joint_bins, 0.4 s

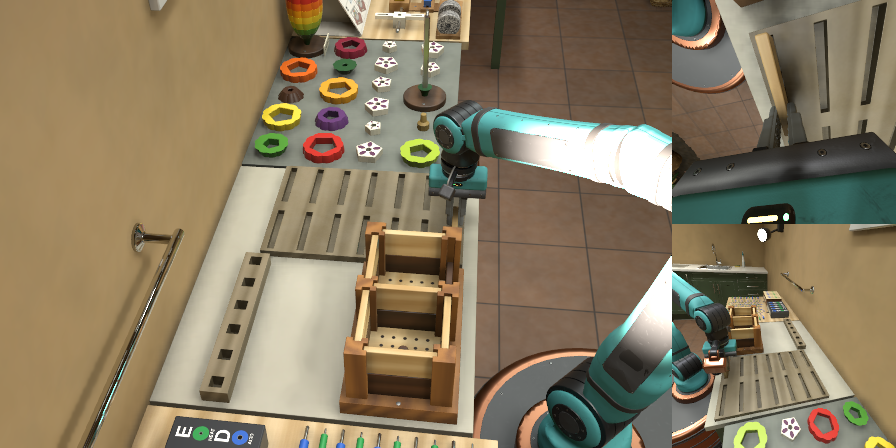R joints 67 -18 128 0 70 47, 211 -360 853, 0 0 -100, 91 -41 0, 11. Camera 723 760 1928, -17 -73 -66, -96 27 -5

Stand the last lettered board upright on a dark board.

128 123 105 128 156 128 0
